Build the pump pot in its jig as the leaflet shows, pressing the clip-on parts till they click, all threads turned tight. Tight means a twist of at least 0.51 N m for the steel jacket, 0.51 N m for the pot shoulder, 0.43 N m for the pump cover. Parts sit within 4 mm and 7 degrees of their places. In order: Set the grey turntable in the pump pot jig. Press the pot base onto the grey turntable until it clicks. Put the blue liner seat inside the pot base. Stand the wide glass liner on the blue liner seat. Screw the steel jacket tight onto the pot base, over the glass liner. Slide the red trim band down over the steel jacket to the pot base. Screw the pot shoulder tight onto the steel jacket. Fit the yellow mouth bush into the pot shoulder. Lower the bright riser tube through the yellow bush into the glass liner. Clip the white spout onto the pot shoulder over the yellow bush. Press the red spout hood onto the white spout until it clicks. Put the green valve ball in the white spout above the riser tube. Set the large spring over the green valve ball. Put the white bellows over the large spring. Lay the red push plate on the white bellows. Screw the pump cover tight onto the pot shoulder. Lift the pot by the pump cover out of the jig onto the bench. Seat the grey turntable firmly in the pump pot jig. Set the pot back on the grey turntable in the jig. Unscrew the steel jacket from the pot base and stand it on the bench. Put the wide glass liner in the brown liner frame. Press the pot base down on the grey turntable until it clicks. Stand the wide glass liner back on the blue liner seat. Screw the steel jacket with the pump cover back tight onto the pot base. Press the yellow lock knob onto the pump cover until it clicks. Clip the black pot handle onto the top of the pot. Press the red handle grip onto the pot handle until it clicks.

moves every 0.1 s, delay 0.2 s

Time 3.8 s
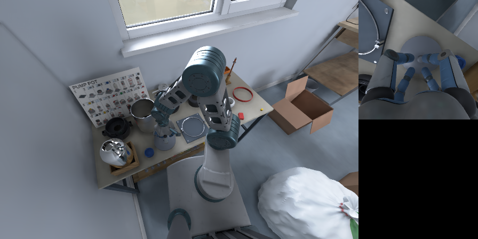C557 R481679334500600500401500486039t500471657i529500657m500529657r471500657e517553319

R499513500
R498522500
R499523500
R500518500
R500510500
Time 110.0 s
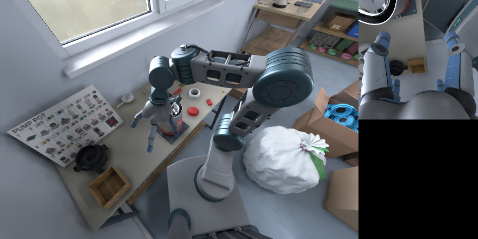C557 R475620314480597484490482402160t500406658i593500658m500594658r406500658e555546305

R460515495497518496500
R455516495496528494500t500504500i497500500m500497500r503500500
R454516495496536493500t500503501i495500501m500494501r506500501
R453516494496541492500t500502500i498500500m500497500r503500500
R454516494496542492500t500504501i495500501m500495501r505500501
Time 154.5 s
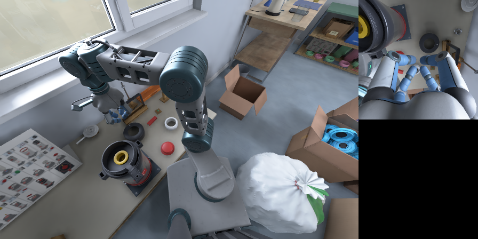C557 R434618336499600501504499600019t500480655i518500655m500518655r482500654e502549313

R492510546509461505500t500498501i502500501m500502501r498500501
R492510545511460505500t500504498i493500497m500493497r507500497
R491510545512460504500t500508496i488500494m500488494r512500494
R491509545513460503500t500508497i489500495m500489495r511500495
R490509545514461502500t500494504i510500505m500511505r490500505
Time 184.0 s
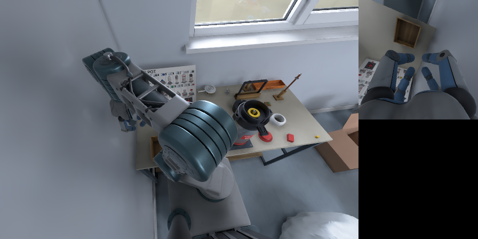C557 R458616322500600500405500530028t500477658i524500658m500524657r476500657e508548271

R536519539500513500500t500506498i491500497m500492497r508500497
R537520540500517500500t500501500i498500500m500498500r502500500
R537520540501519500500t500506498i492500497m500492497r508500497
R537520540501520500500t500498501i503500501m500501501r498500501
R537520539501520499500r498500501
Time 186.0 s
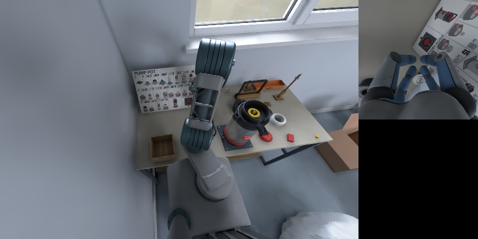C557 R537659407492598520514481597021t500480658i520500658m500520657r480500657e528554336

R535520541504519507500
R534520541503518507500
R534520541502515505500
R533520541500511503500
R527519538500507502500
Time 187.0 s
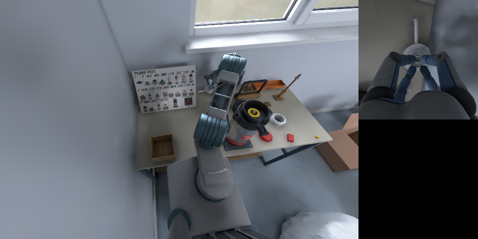C557 R566678445489595528553482583021t500480658i520500658m500520657r480500657e555585365

R499499501
hold
R500500500
R500500498
R501500496
R500502497
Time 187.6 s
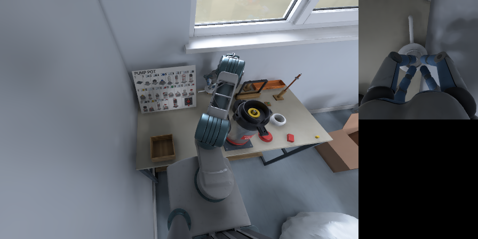C557 R566679446489595529554481582021t500480658i520500658m500520657r480500657e555585365

R500505499
R500506500
R500505500
R500505500
R500505500
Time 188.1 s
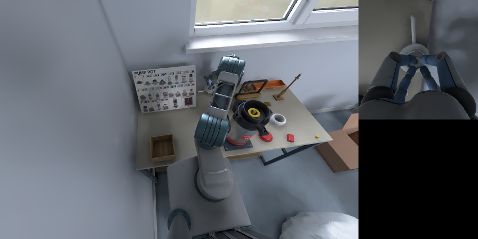C557 R566681445489595529554481582021t500480658i520500658m500520657r480500657e555586365

R500505500
R500505500
hold
R500500500
Rr499500501
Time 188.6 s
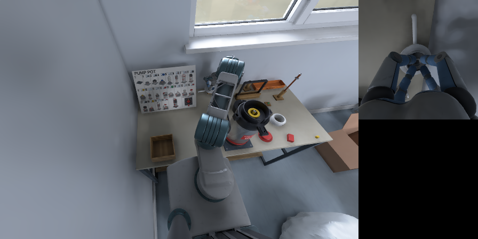C557 R566683445489595529553481582021t500480657i520500658m500520657r481500657e555587366

hold
hold
Rr499500501
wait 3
R499501499
R499501497r498500501
R498501493
R498501487
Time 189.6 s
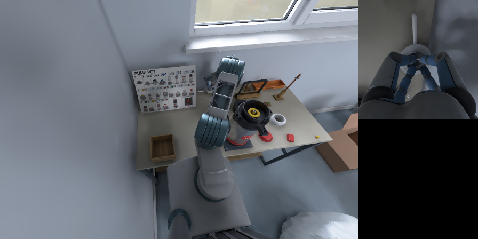C557 R566682445489595529553481582021t500480658i520500658m500520657r481500657e555586366

R497501483r497500501
R497501481
R497501483r497500501
R498500487r499500500
R499499491r501500500
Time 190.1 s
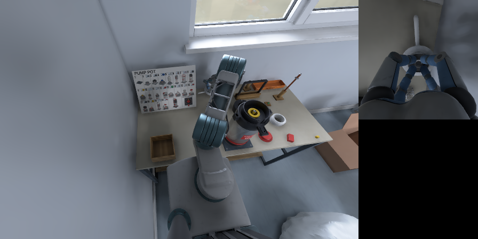C557 R565683437489595529553481582021t500480657i520500658m500520658r479500658e553580362

R500498495
R500494499
R500487500
R500482500
R500479500
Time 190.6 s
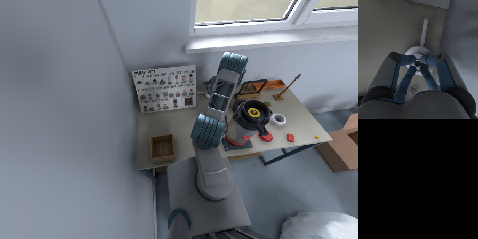C557 R564681434489595529553481582021t500480657i520500657m500520658r480500658e552577360

R500481500
R500489500
R500497500
hold
hold
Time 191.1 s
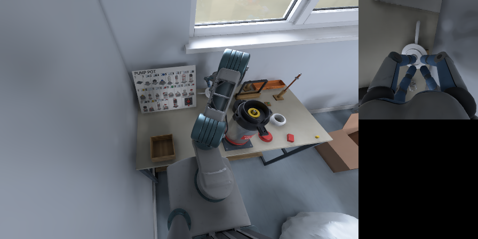C557 R564673434489595529554481582021t500480657i520500657m500520658r480500658e551573358

hold
hold
hold
R499500500
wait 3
R501501500501500500500t500493500i507500500m500507500r493500500
R501502499502501501500t500481500i519500500m500519500r481500500
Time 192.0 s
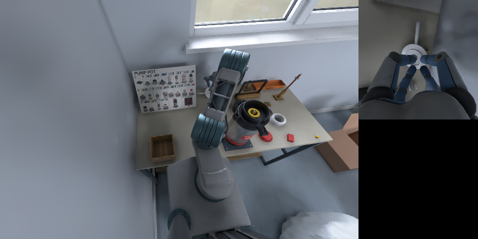C557 R564673434489595529553481582021t500480657i520500657m500520658r480500658e551573358

R501504498503502501500t500470500i530500500m500530500r470500500
R501505497504502501500t500474500i527500500m500527500r473500500
R502507498505503501500r482500499
R502509497506503502500r492500499
R502510496507503502500
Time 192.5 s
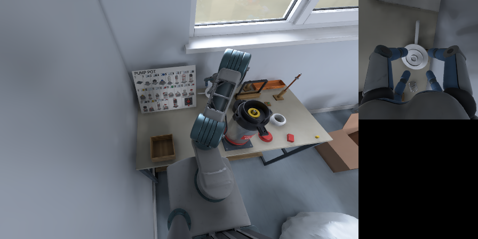C557 R565675434488593535557477579082t500449658i550500658m500550658r450500658e552573356

R502509496507504502500
R502508497507504502500
R503508497506503502500
R502508497505503502500
R502507497505503502500
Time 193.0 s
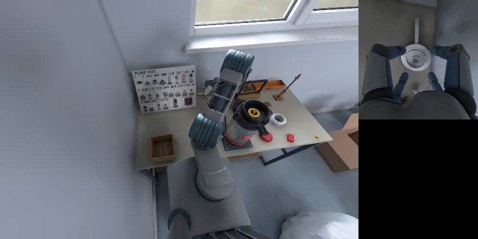C557 R566680432488587547562470572086t500447658i553500658m500552658r447500657e554573354

R501504498504502501500
R501503499
R500501500501500500500
hold
hold
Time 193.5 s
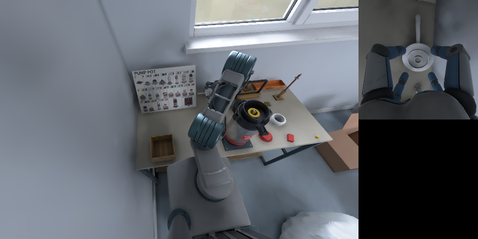C557 R567682431488584552565467568086t500447658i553500658m500552658r447500657e556574354

hold
R499505503
R498510505
R498511506
R499507505
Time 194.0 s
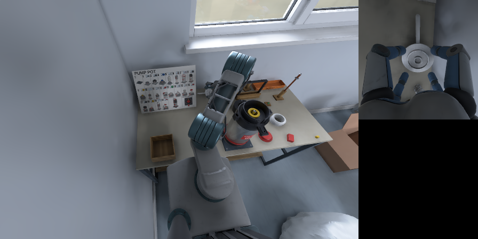C557 R566684433488584552565467568086t500447658i553500658m500552658r447500657e556575355

R500504502
R500501501
hold
hold
Rt500512500i488500500m500488500r512500500
hold
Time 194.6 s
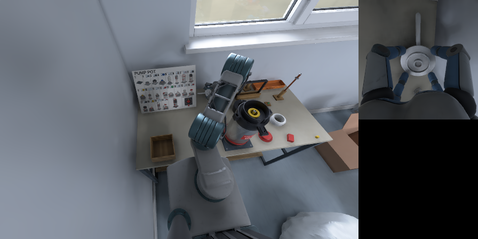C557 R566686434488584552565467568086t500447658i553500658m500553658r447500657e556577357

Rt500501500i488500500m500497500r503500500
R500501501500499500500t500504499i493500499m500493499r507500499
Rt500510497i485500495m500484495r514500496
Rt500518495i477500492m500475492r524500493
Rt500517495i475500491m500474491r526500492
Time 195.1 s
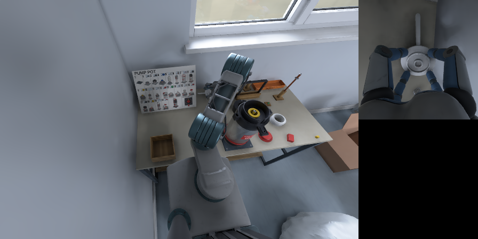C557 R566686434487584552564467569070t500456657i544500658m500545658r455500658e556577357

Ri475500492m500474492
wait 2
R500499499
R500496499
R501491498
R501487496
R501486495
R501486496
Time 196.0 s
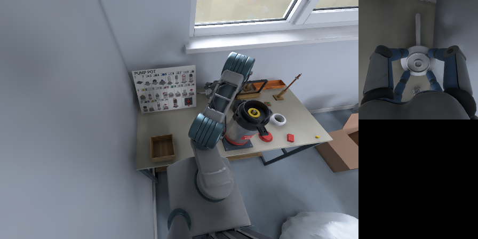C557 R566683433487584552564467569070t500456657i544500658m500545658r455500658e556575355

R501489497
R500492498
R500496499
hold
hold
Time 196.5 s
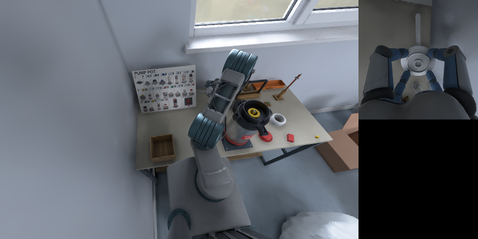C557 R566677431487584552564467569070t500456657i544500658m500545658r455500658e555571352

R501486499
R501471496
R502460491496500499500
R504458487492500498500
R505459484487500497500
